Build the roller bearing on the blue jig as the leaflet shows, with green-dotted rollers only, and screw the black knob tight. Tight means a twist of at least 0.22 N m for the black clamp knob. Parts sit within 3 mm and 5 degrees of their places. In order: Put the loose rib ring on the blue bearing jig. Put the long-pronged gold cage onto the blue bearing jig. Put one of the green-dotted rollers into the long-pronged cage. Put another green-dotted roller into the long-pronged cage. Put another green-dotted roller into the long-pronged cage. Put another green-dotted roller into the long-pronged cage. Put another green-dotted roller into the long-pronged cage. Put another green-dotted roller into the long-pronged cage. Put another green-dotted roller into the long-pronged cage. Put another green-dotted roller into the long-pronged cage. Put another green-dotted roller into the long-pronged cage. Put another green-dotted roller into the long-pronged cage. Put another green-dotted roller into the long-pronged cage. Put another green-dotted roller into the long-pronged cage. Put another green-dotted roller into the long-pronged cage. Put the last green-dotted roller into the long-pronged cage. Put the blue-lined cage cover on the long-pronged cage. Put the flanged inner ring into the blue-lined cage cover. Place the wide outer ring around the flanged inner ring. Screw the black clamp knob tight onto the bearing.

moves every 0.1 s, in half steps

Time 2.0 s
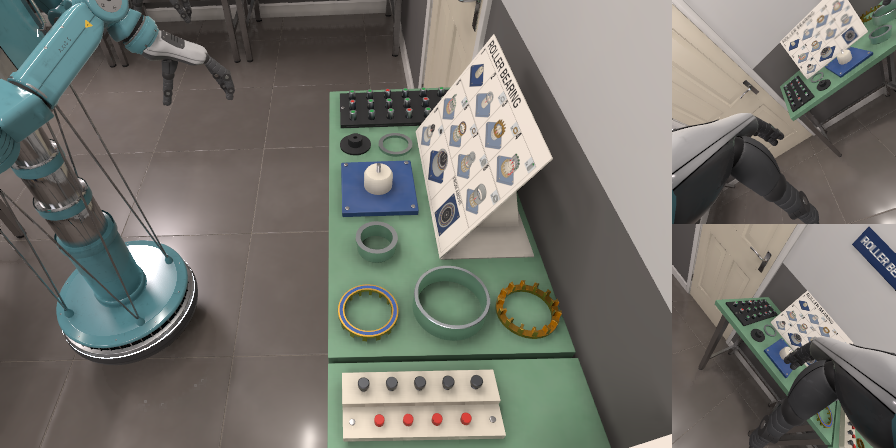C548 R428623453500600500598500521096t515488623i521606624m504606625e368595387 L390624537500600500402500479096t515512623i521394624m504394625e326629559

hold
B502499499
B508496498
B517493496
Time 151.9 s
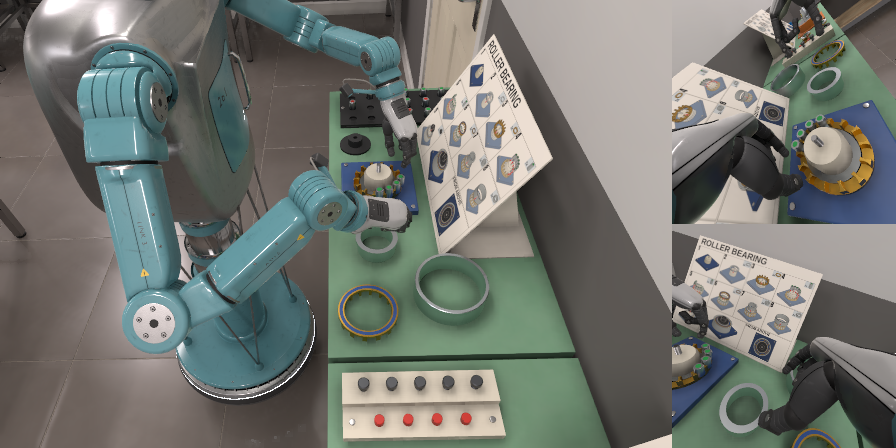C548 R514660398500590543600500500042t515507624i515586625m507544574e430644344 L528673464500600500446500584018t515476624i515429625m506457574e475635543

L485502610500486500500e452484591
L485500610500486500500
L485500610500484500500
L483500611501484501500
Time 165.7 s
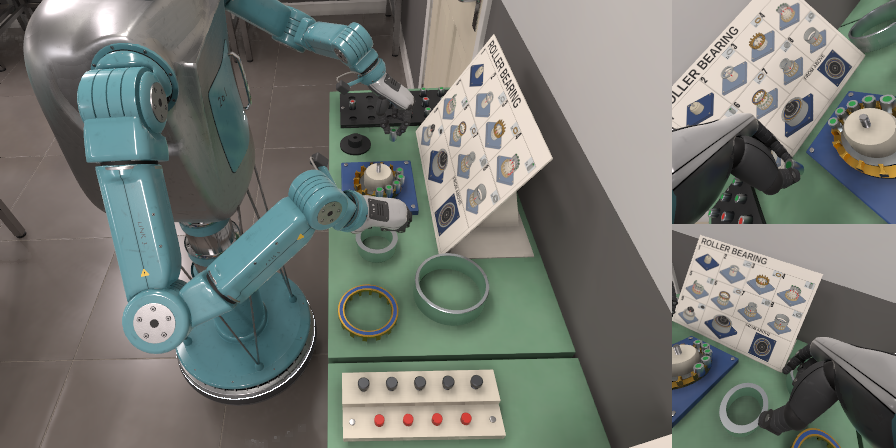C548 R514660398500591542600500500042t515507624i515586625m507544574e431644344 L528669479500600501403500524005t515468624i516442625m507455563e468639548

L495500400500484500500e536516407
L496502408500486500500
L497514436
L498526467500496500500
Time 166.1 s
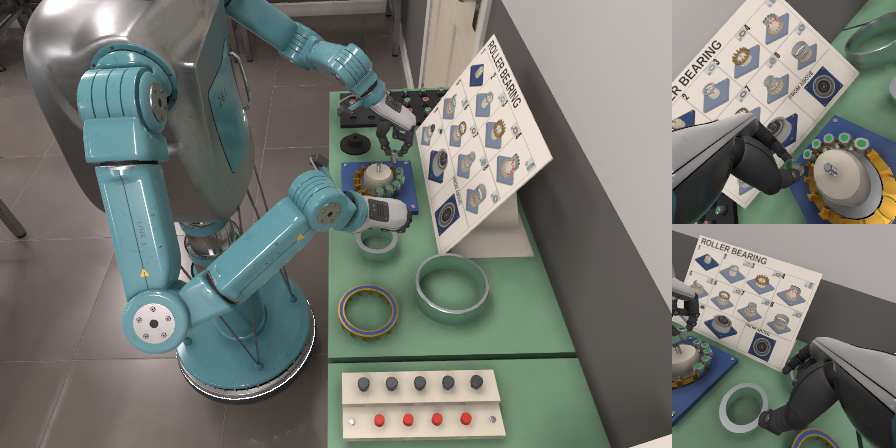C548 R514660398500591542600500500042t515507624i515586625m507544574e430644344 L527671462500600501401499516005t515468624i516442625m507455563e473642531

L499522490
hold
hold
hold
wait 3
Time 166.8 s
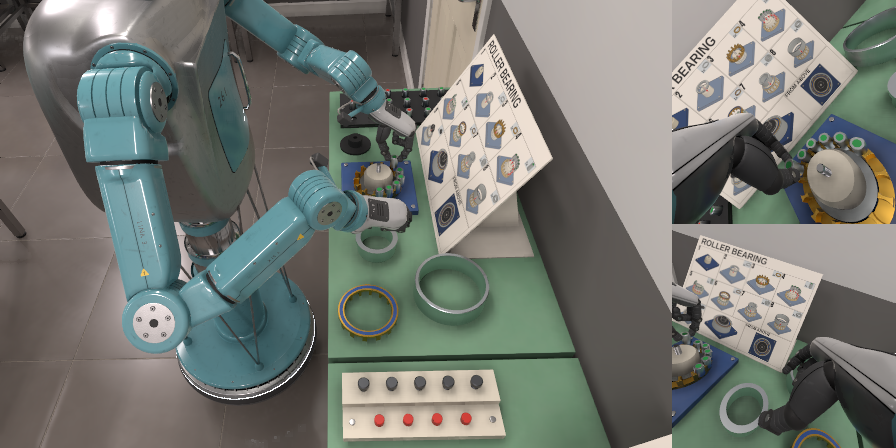C548 R514660398500591542600500500042t515507624i515586625m507544574e430644344 L527673462500600501401499516005t515468624i516442625m507455563e473643530

L500504500
L501508501
L501512501
L501516501
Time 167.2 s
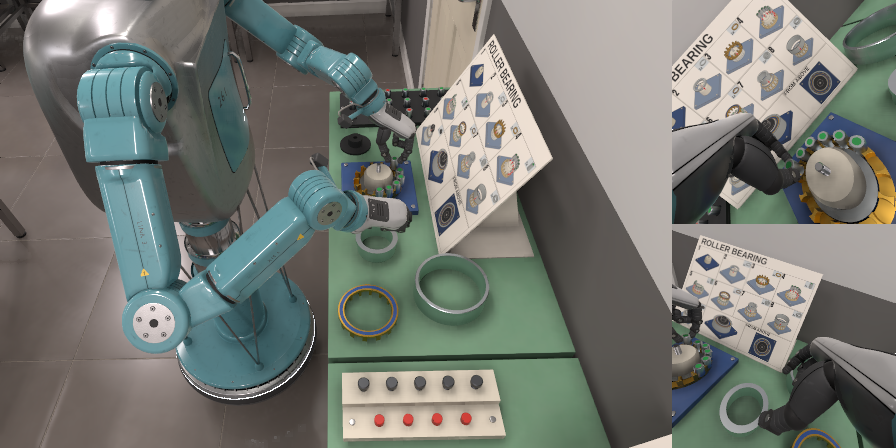C548 R514660398500591542600500500042t515507624i515586625m507544574e430644344 L527675462500600501401499516005t515468624i516442625m507455563e472643530

L500520500
L500522500
L500516500
hold
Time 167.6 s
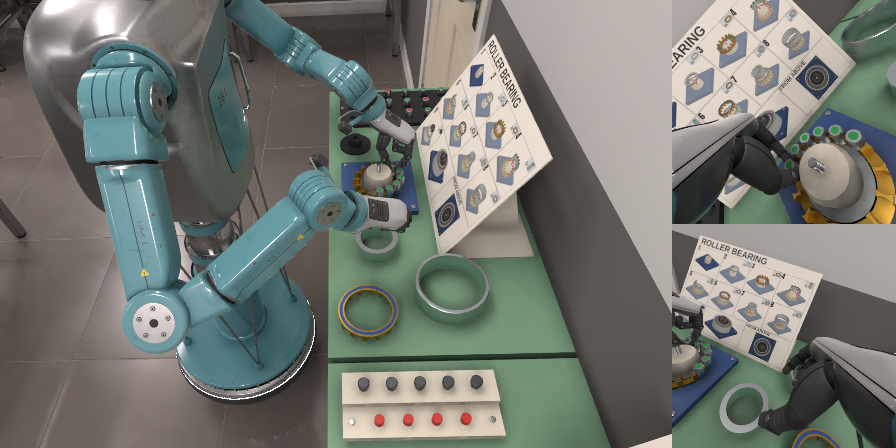C548 R514660398500591542600500500042t515507624i515586625m507544574e430644344 L527678462500600501401499516005t515468624i516442625m507455563e471644530

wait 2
Lt501487496i502512496
Lt500501500i500501500
Li500499500
Lt500501500i500499500
Lt500501500i500498500
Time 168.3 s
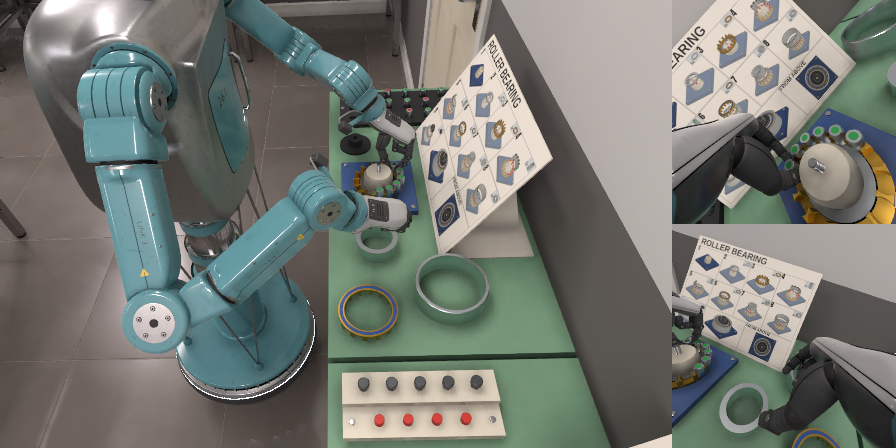C548 R514660398500591542600500500042t515507624i515586625m507544574e430644344 L527678462500600501401500516008t515471624i516440626m507455562e471644530

Lt500502500i500498500
Lt500505500i499493499m500501504
Lt500504500i499495500
Lt500501500m500501508
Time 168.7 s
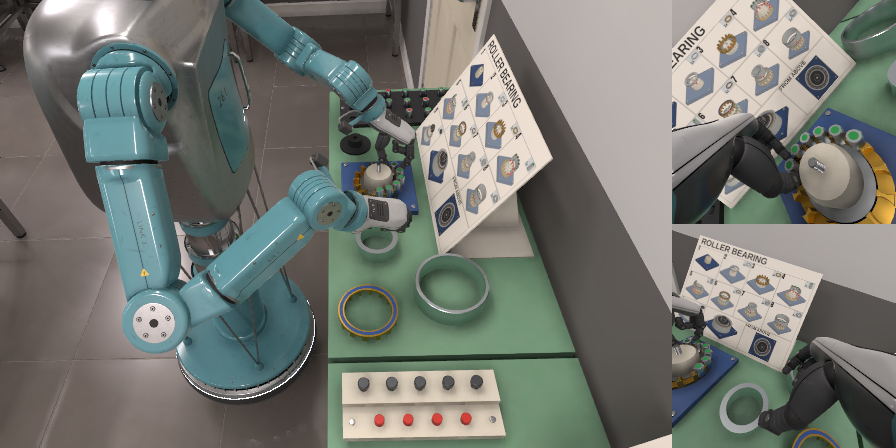C548 R514660398500591542600500500042t515507624i515586625m507544574e430644344 L527678462500600501401499516014t515474624i515434625m507456566e471644530

Lt500499500i500499500
L500490500
L500472503m500500502
L500466521500496500500t500503500i500496500m500500502
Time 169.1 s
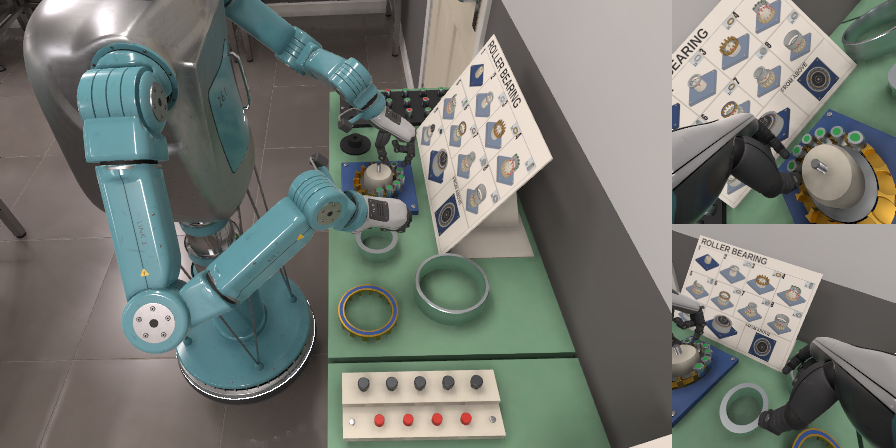C548 R514660398500591542600500500042t515507624i515586625m507544574e430644344 L527676462500600501401500516014t515474624i515433625m507457571e471644530

L501478552500490500500m499500502
L502492584500484500500m499500502e482494561
L503498604500478500500e474492571
L504500611500476500500e469490573
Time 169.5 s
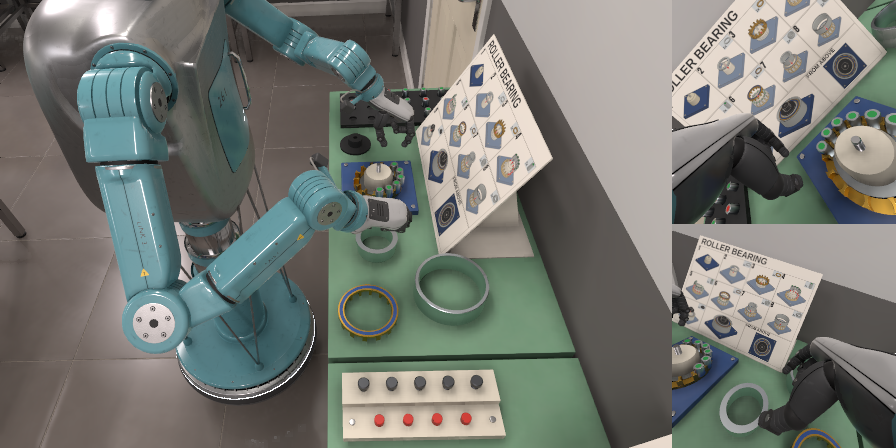C548 R514660398500590543600500500042t515507624i515586625m507544574e430644344 L528673478500600500400500505018t515477624i515430625m506457574e468642541

L503500612500474500500e464488571
L503500612500474500500
L503500612500474500500
L503500609500476500500
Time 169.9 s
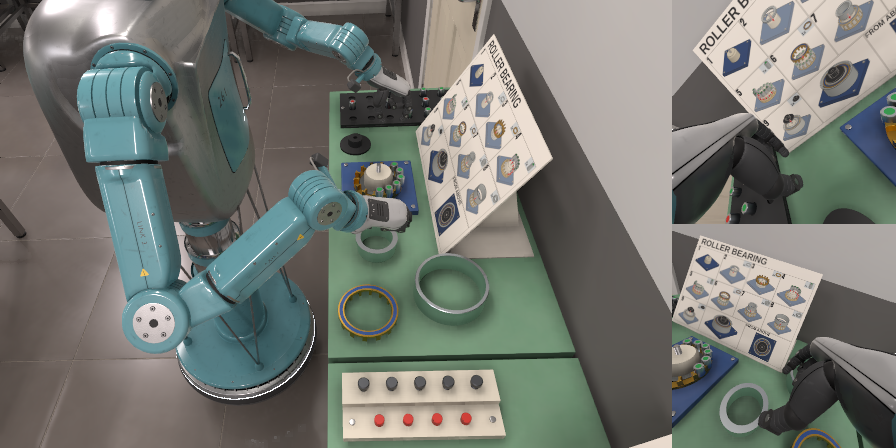C548 R514660398500590543600499500042t515507624i515586625m507544574e430644344 L528673501500600500401500487018t515477624i515429625m506457574e460640555

L503502612500476500500
L503500612500476500500
L503500609500474500500e466468552
L503506591501480499500
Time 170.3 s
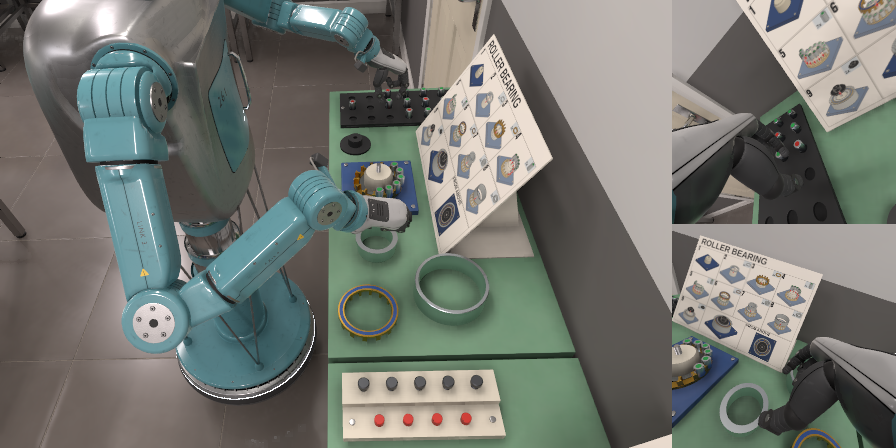C548 R514660398500590543600499500042t515507624i515586625m507544574e430644344 L529673524500600499405500469018t515477624i515429625m506457574e452634567

L502518562503488500500
L501518534
L501512513
hold
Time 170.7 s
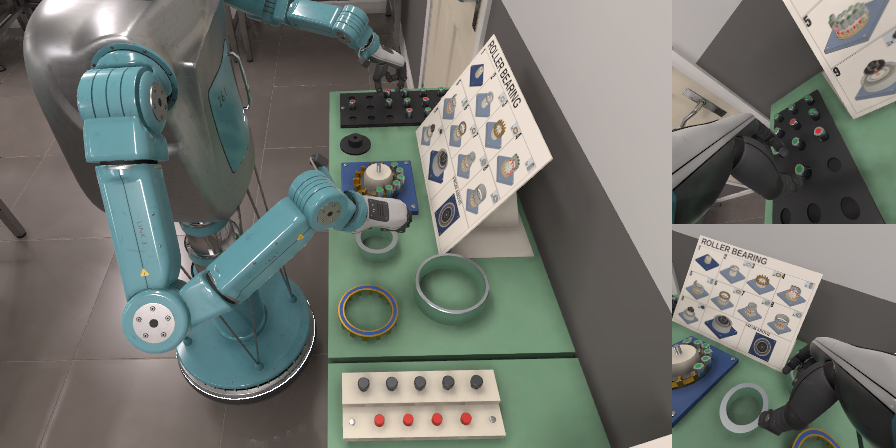C548 R514660398500591543600500500042t515507624i515586625m507544574e430644344 L529676533500600500407500464018t515477624i515429625m506457574e449632571

hold
hold
hold
L500514500499500499500
L503526500
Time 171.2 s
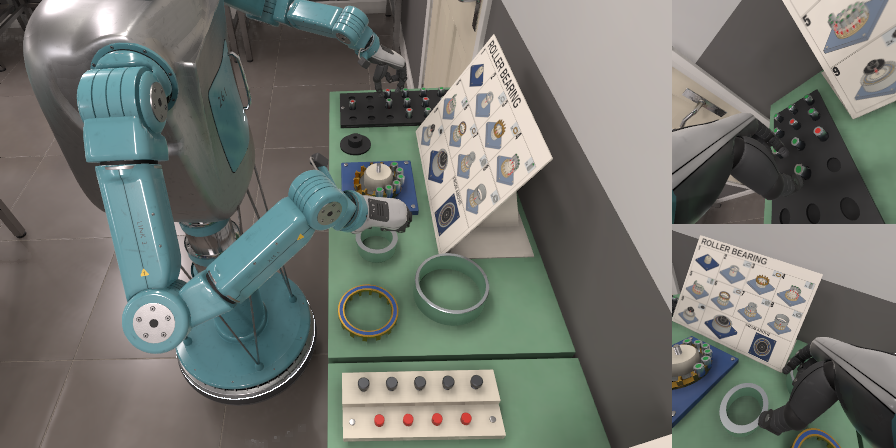C548 R514660398500591542600500500042t515507624i515586625m507544574e430644344 L529677533501600500407501464018t515477624i515429625m506457574e449633570

L503534500
L500530500
L499518499
L500506500
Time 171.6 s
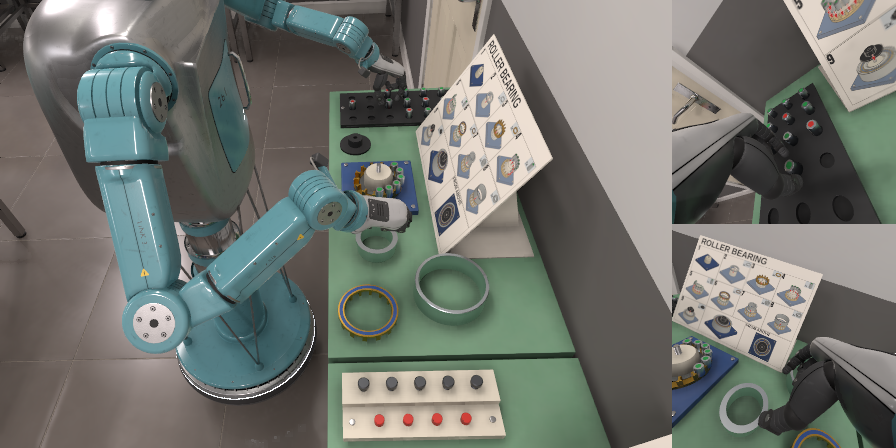C548 R514660398500591542600500500042t515507624i515586625m507544574e430644344 L530683533501600500407501464018t515477624i515429625m506457574e448635569

hold
Lt500497500i500503500
Lt500495500i500505500
Lt500495500i500505500
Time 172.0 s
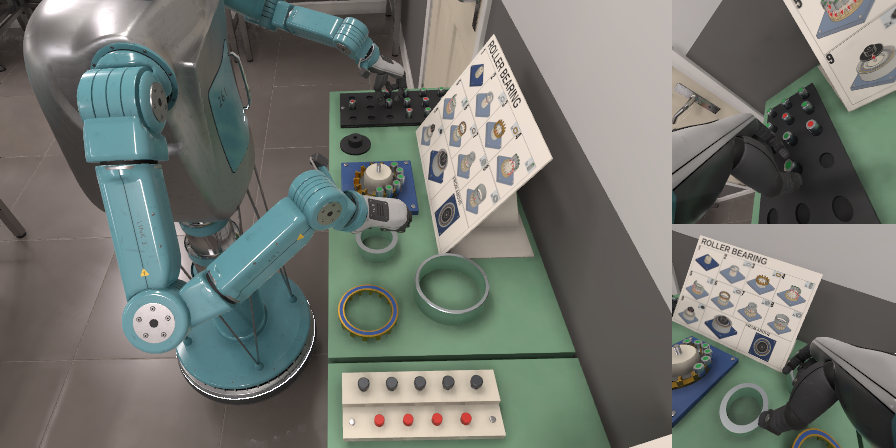C548 R514660398500591542600500500042t515507624i515586625m507544574e430644344 L530683533501600500407501464014t515473624i515433625m506457574e448635569

Lt500496500i500505500
Lt500496500i500505500
Lt500496500i500505500
Lt500496500i500506500
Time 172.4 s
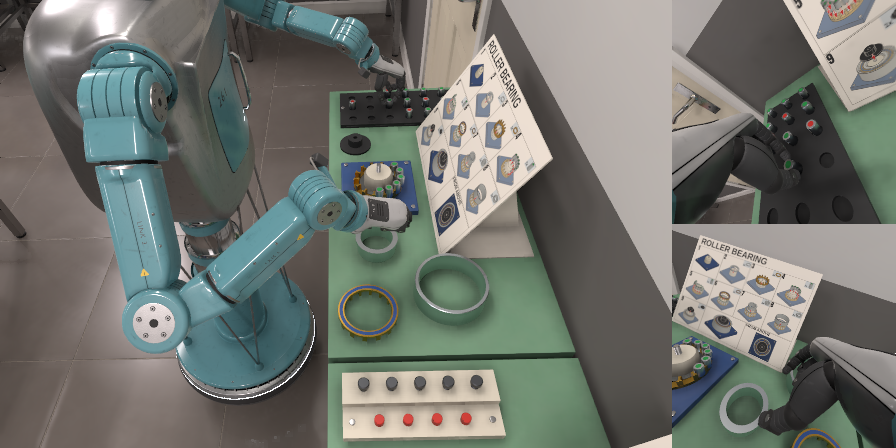C548 R514660398500591542600500500042t515507624i515586625m507544574e430644344 L530683533501600500407501464007t515469624i515438626m506457574e448635569

Lt500496500i501506500
Lt500492498i501509497m500500499
Lt502483494i503518493m500500497
L500498500499500501500t503475489i505524488
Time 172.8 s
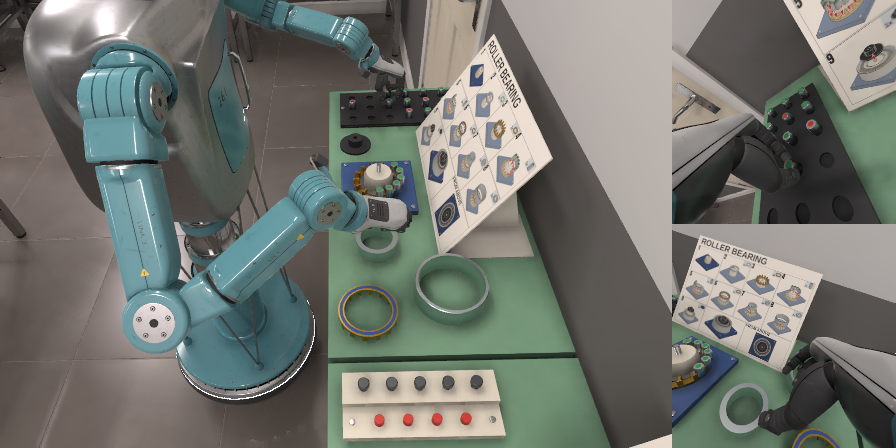C548 R514660398500591542600500500042t515507624i515586625m507544574e430644344 L530683533501600500407500464004t515468624i516441625m506457572e448635569

L500476500m500500497
L500452494t503474490i505524489m500500497
L498436470m500500497
L494436442500502500500m500500497
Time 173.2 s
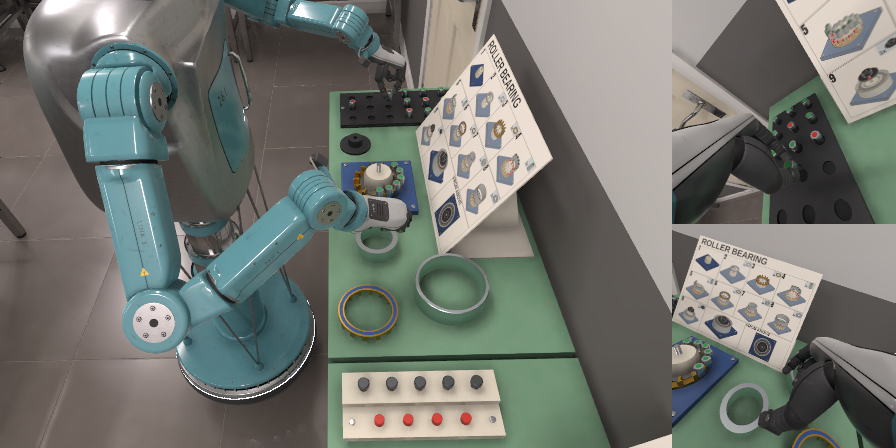C548 R514660398500591542600500500042t515507624i515586625m507544574e430644344 L529673529500600499407500465004t515467624i516441625m506456569e450633569

L493456413500504500500
L491482396501506501500m500500497e547526445
L488498390501508501500e546528438
L488500390500508500500m500500497
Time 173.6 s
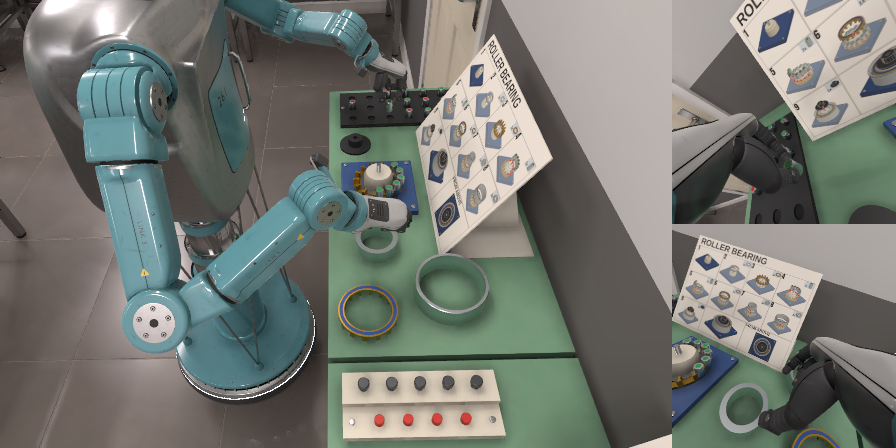C548 R514660398500591542600500500042t515507624i515586625m507544574e430644344 L527669508500600500405500469004t515467624i516441625m506456566e459638559

L489500387500508500500
L489498387500508500500
L490500389500508500500m500499498
L488500390500510500500e533512420
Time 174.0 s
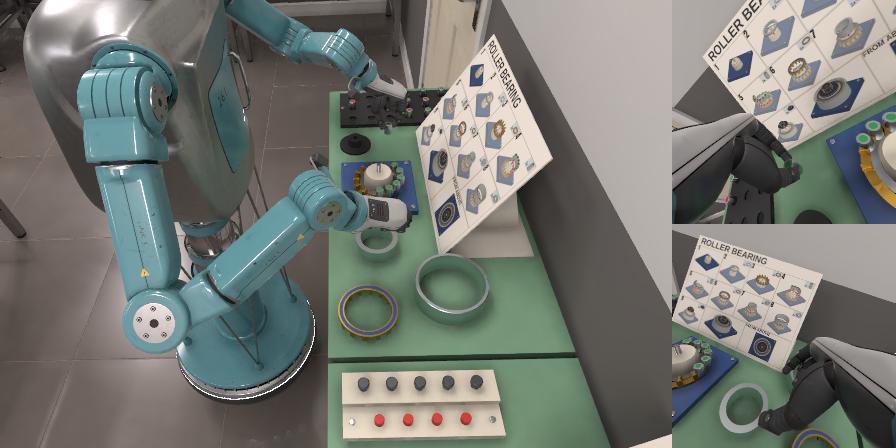C548 R514660398500591542600500500042t515507624i515586625m507544574e431644344 L525669484500600500403500474004t515467624i516441625m506456563e467643542

L488500390500510500500e531506420
L489502397499508499500e525504422
L492514427
L495524461
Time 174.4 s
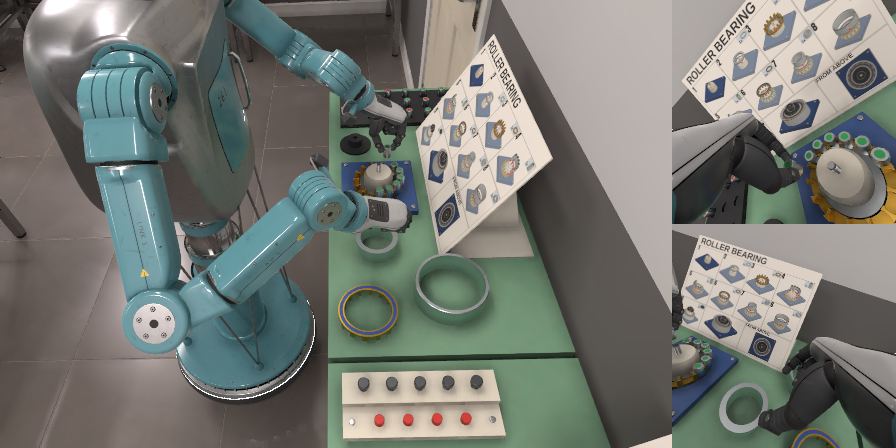C548 R514660398500591542600500500042t515507624i515586625m507544574e430644344 L523671466501600500402500479004t515467624i516441625m506455562e472645527

L498522486499502501500
L500510494
hold
hold
hold
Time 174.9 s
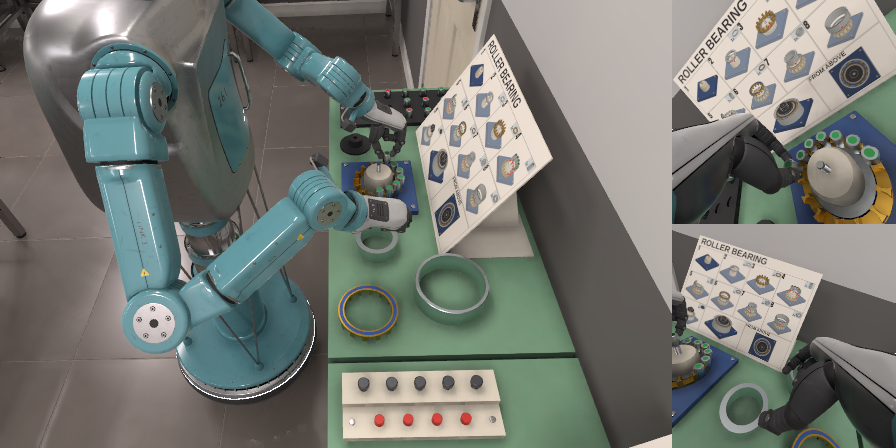C548 R514660398500591542600500500042t515507624i515586625m507544574e430644344 L523673465500600499402500480004t515467624i516441625m506455562e471645526

hold
hold
L500504500
L499510501
L499514501
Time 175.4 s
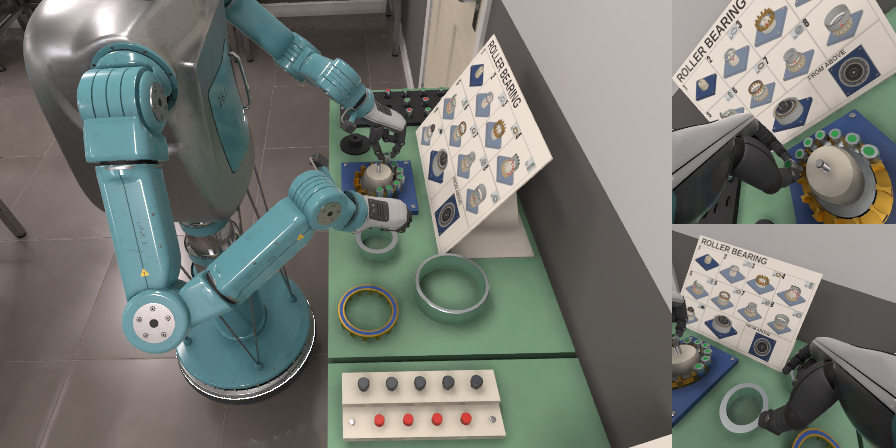C548 R514660398500591542600500500042t515507624i515586625m507544574e430644344 L522674465500600499402500480004t515467624i516441625m506455562e470646526

L500516500
L500520500
L500522500
L500516500
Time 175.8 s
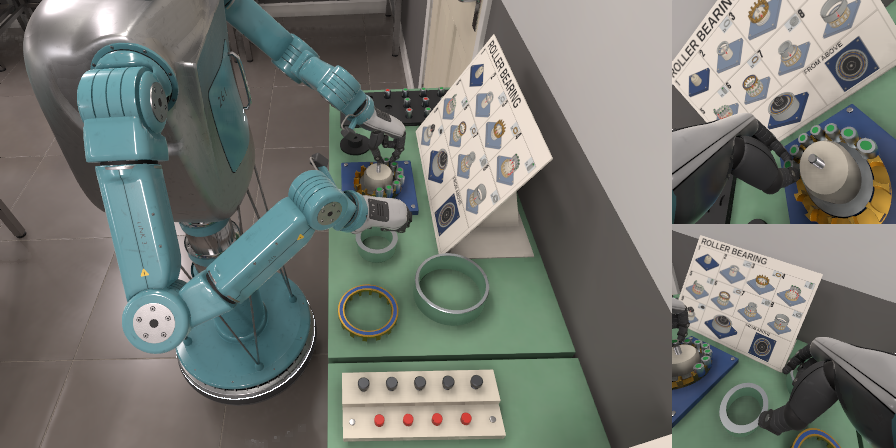C548 R514660398500591542600500500042t515507624i515586625m507544574e430644344 L522678465500600499402500480004t515467624i516441625m506455562e469647526

hold
hold
Lt502480493i504519493
Lt500493498i501506498
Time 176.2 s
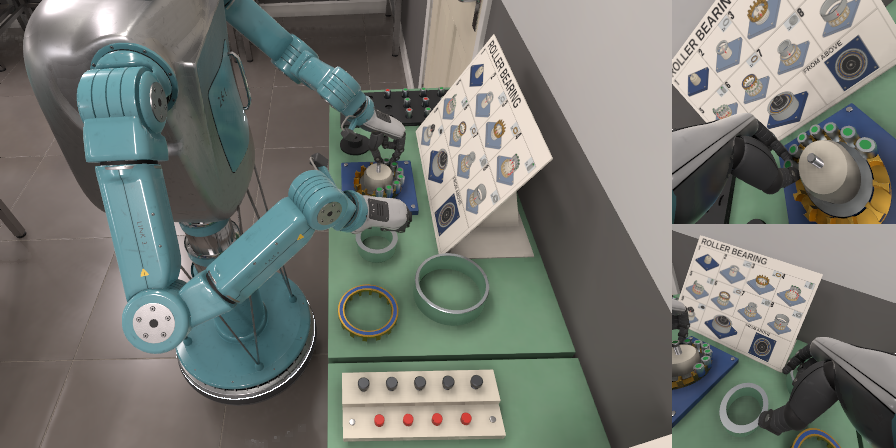C548 R514660398500591542600500500042t515507624i515586625m507544574e430644344 L522678465500600499402500480004t515467624i517440625m506455562e469647526

Lt500501500i499500500
Lt500501500i498499500
Lt500502500i499499500
Lt501502500i500498500
Lt501504500i500496500m500500502
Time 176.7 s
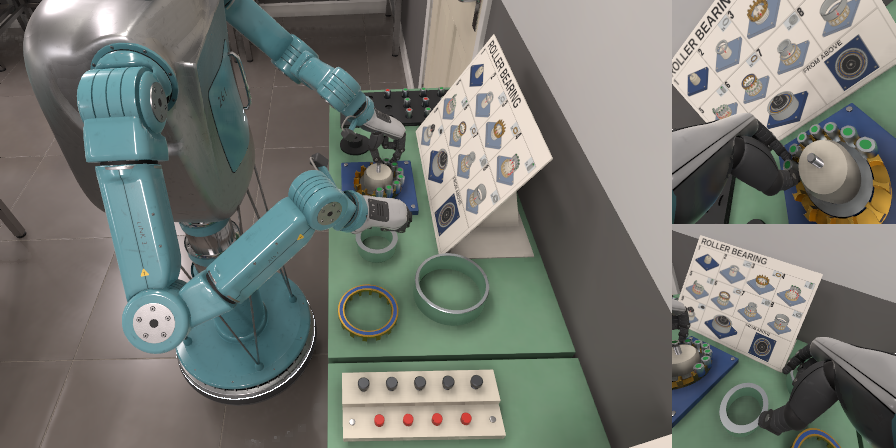C548 R514660398500591542600500500042t515507624i515586625m507544574e430644344 L522679465500600499402500480009t515470624i515438626m506455562e469647526

Lt500503500i500495499
Li500497500m500500505
Lm500503506
L500496500m500501507
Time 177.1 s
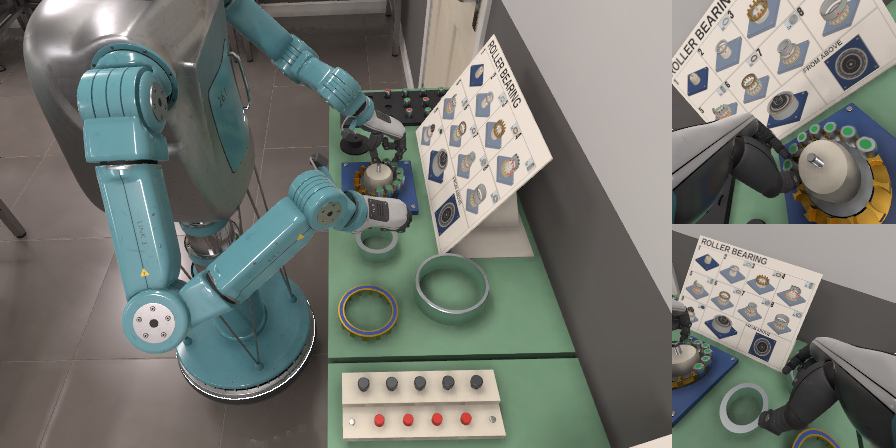C548 R514660398500591542600500500042t515507624i515586625m507544574e430644344 L522679465500600499402500480013t515473624i515433625m506456567e469647526

L501480501m500500505
L502466506t500503500i500497500m500499504
L508470527500512500500t500504500i500496500
L514486552500524500500m500500502
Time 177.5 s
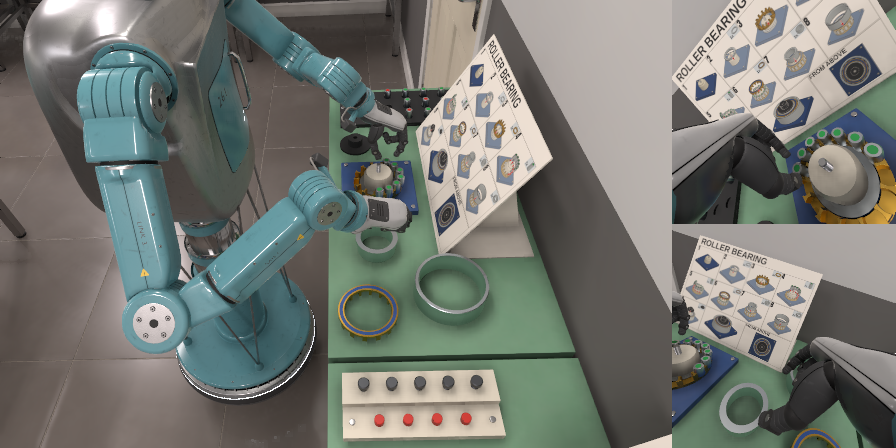C548 R514660398500590543600500500042t515507624i515586625m507544574e430644344 L523674467500600499402500483016t515475624i516431626m506457573e470646528

L519496566500534500500e492476587
L518500569500538500500e487470591
L520498568500538500500e483468590
L520500568500538500500
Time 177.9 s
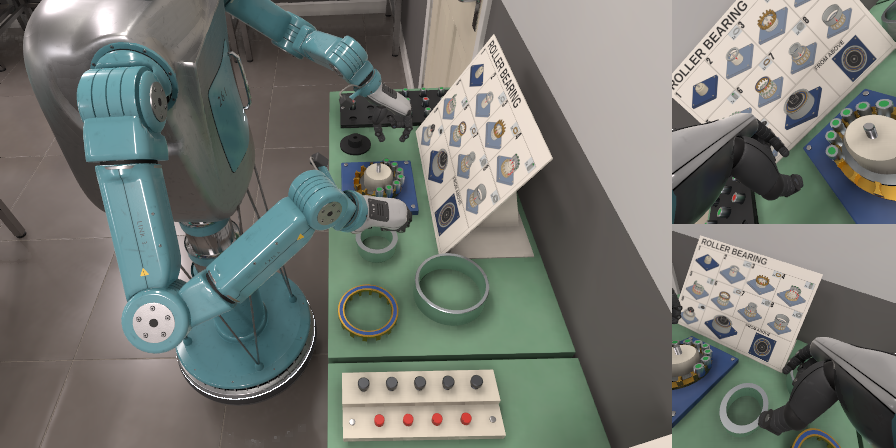C548 R514660398500590543600499500042t515507624i515586625m507544574e430644344 L527673481500600500400500508019t515477624i516429626m506457574e467640547

L518500569500538500500
L520500571500538500500
L520500571500538500500
L520500568500538500500
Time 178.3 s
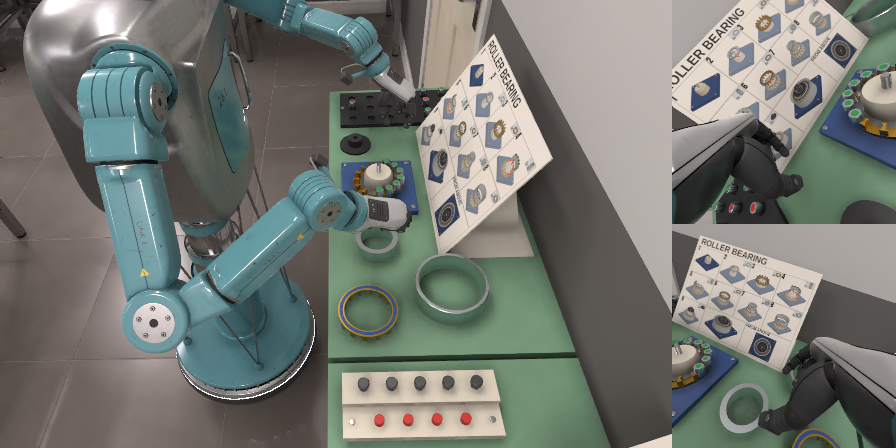C548 R514660398500590543600499500042t515507624i515586625m507544574e430644344 L531673496500600500406500535019t515477624i516429626m506457574e463632561

L520500568499538501500
L520500571499538501500
L520500571500538500500
L518500569500538500500
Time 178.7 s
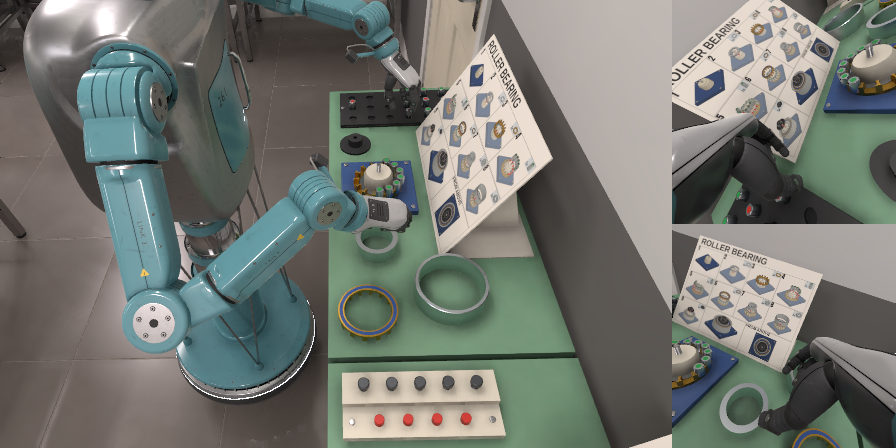C548 R514660398500591543600499500042t515507624i515586625m507544574e430644344 L535673510500600500420500559019t515477624i516429626m506457574e460624570

L520500568500540500500
L520500571500540500500
L520500568500538500500
L517502565500536500500
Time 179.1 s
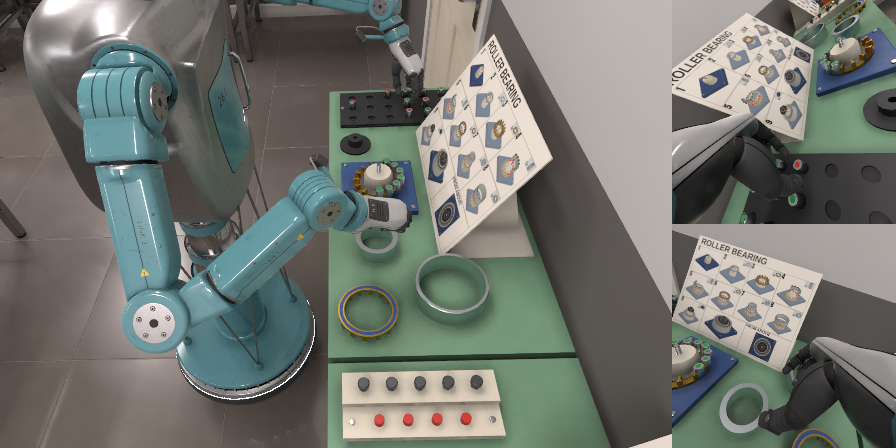C548 R514660398500591542600500500042t515507624i515586625m507544574e430644344 L539673525500600500439500579019t515477624i516429626m506457574e461620572

L515510551499526499500
L509520535500514500500
L503516519501506499500
L501506507
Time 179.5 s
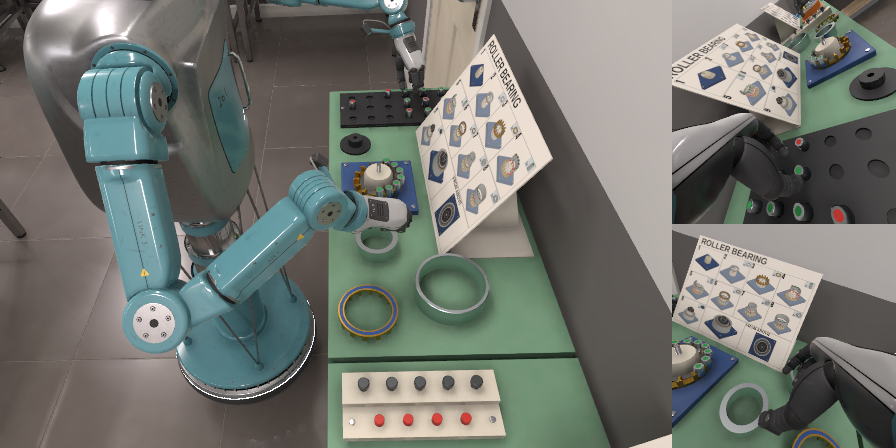C548 R514660398500591542600500500042t515507624i515586625m507544574e430644344 L542676533500600499450501586019t515477624i516429626m506457574e463621570

L501502501
hold
hold
hold
L500514497501500501500
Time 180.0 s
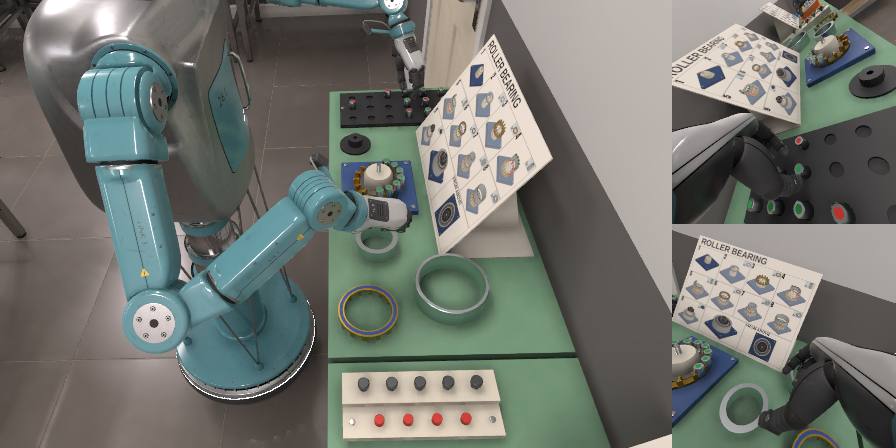C548 R514660398500591542600500500042t515507624i515586625m507544574e430644344 L542676533501600500450501586019t515477624i516429626m506457574e463621570

L500528497
L500534497
L500530500
L500518500
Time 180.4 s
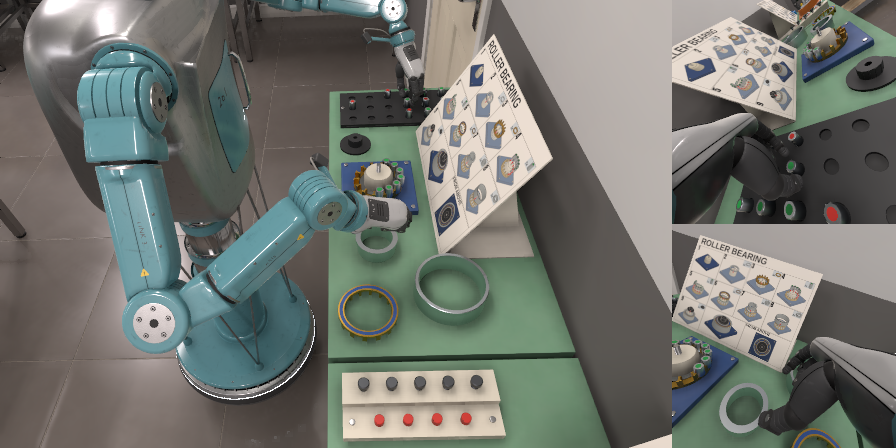C548 R514660398500591542600500500042t515507624i515586625m507544574e430644344 L542682533500600500450500586019t515477624i516429626m506457574e464623568

hold
hold
Lt500498501i500503500
Lt500496501i500506500
Lt500495500
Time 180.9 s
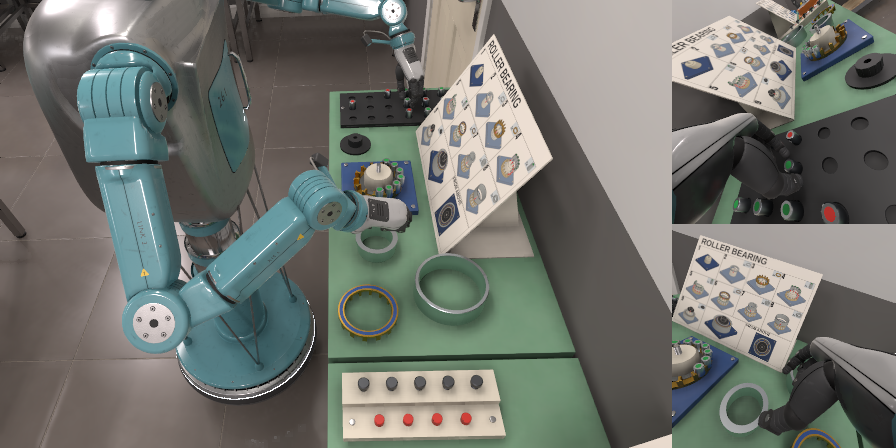C548 R514660398500591542600500500042t515507624i515586625m507544574e430644344 L542683533500600500450500586016t515475625i516432626m506457574e464624568

Lt500494500i500506500
Lt500494500i500506500
Lt500495500i500506500
Lt500494500i500506500
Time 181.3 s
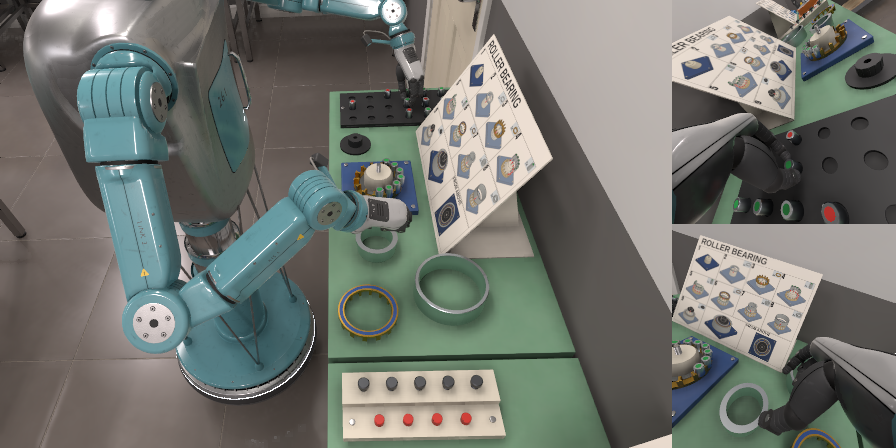C548 R514660398500591542600500500042t515507624i515586625m507544574e430644344 L542683533500600500450500586006t515469625i516439626m506457574e464624568

Lt500494498i501506498
Lt501485495i502515494m500500497
Lt502476490i504523489
L500496500t503474489i505525489m500500497
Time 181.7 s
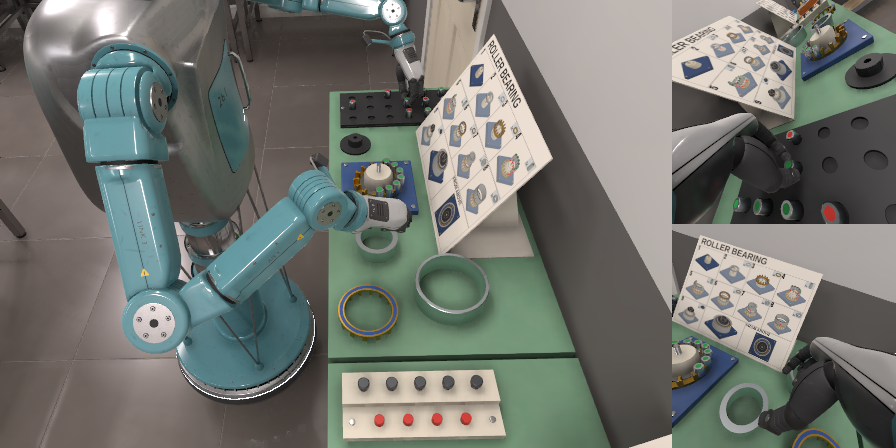C548 R514660398500591542600500500042t515507624i515586625m507544574e430644344 L542683533500600500450500586004t515467624i517441625m506457572e464624568

L499478499t503474490i503525489m500500497
L499456496500502500500t505475490m500500497
L493438477499504501500m500500497
L484436458499508501500m500500497e502474514
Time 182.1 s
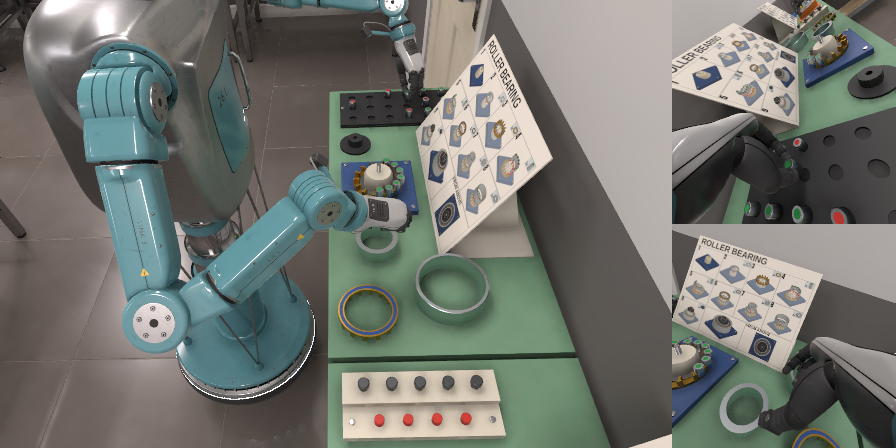C548 R514660398500591542600500500042t515507624i515586625m507544574e430644344 L541675531500600500451500587003t514467624i517441625m506457568e464621569

L478456445501518501500
L475480439500530500500t506475490m500500497
L476494436500536500500
L476500436500538500500
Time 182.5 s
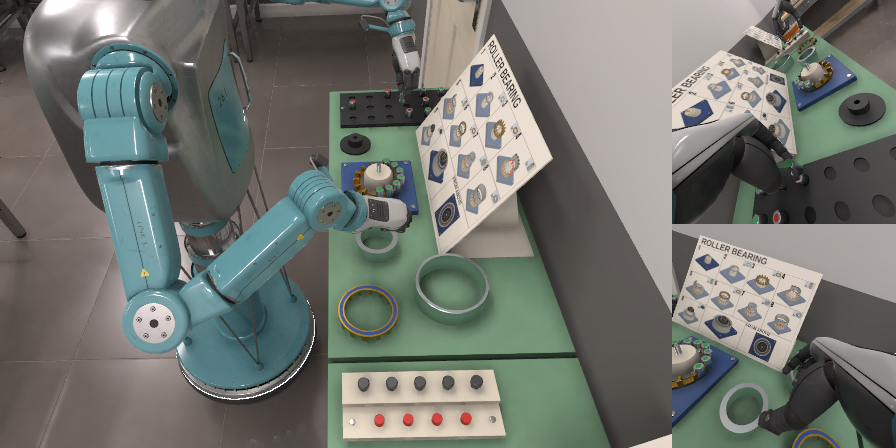C548 R514660398500591542600500500042t515507624i515586625m507544574e431644344 L536669519500600501468499595003t514467624i517441625m506456565e466619568

L477500438499538501500m500499498
L477500438499538501500
L477500438500538500500
L476500436500538500500
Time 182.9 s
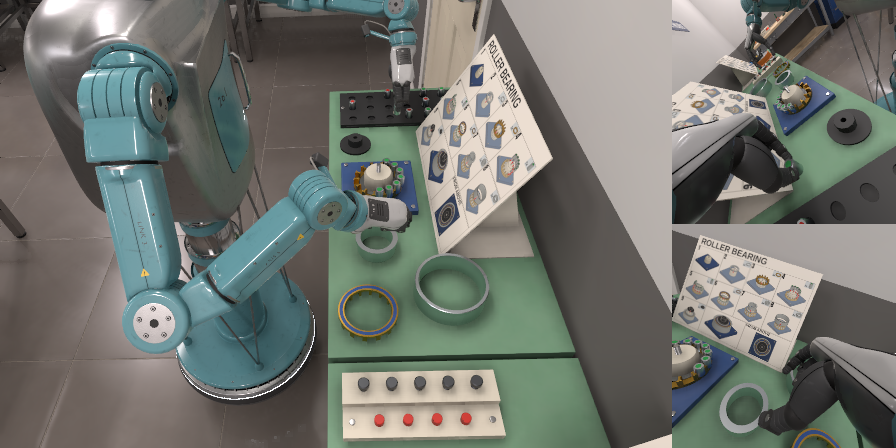C548 R514660398500591542600500500042t515507624i515586625m507544574e431644344 L532669506500600500495500600004t515467624i517441625m506455563e471622562

L476498436500536500500
L477498438500536500500
L477500438500538500500
L477500438499538501500
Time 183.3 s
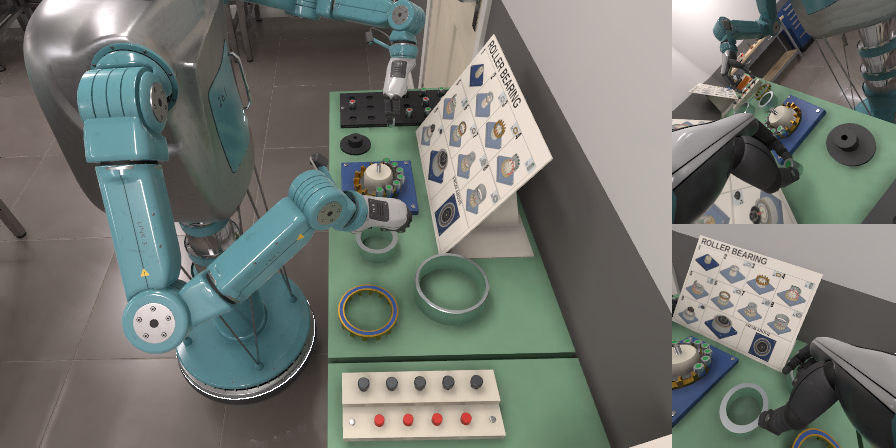C548 R514660398500591542600500500042t515507624i515586625m507544574e431644344 L526669492500600501521499598004t515467624i517441625m506455563e477623555

L477500438499536501500
L476500436500536500500
L476500436500538500500e530494449
L477500438500538500500
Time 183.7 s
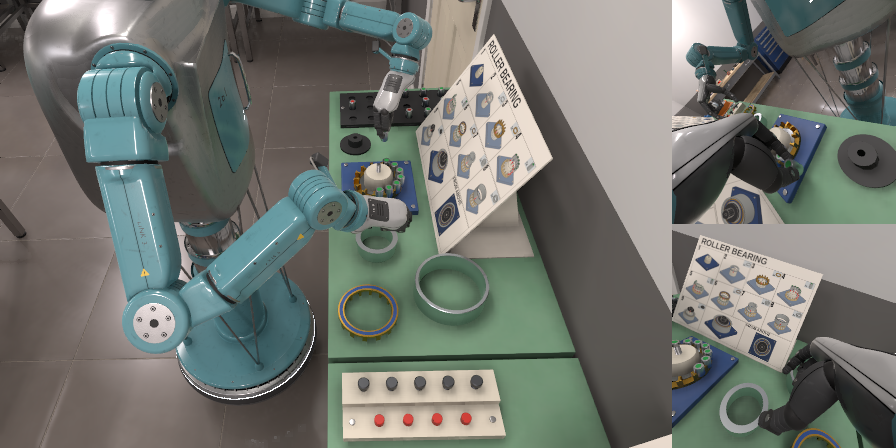C548 R514660398500591542600500500042t515507624i515586625m507544574e431644344 L521669479500600500547500588004t515467624i517441625m506455563e483623544

L477500438500536500500
L477502440500534500500
L483512456500524500500t506475490
L490524474
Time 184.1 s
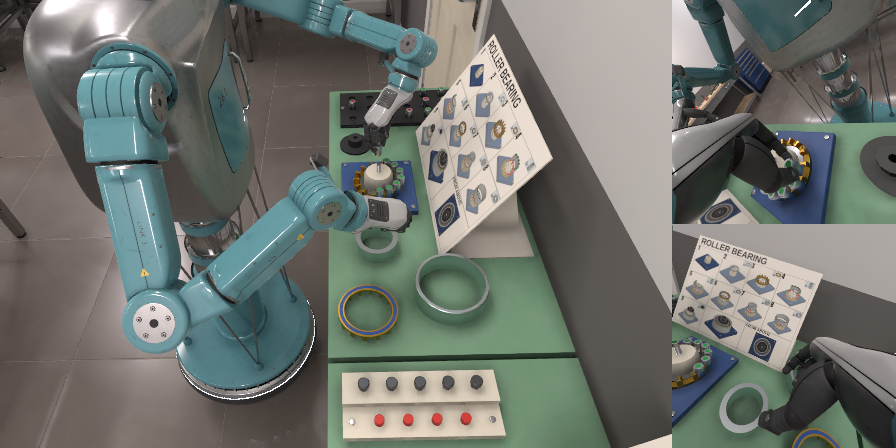C548 R514660398500591542600500500042t515507624i515586625m507544574e430644344 L517670468500600500566500575004t515467624i517441625m506455563e487623533

L494520490500502500500
L497510497
hold
hold
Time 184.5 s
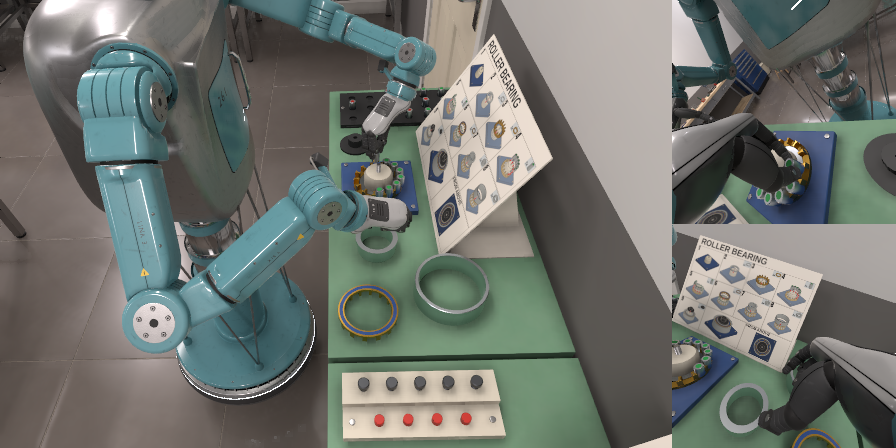C548 R514660398500591542600500500042t515507624i515586625m507544574e430644344 L516673466500600500567500575004t518467624i517441625m506455563e486625532

hold
hold
hold
L503502497
L506506495
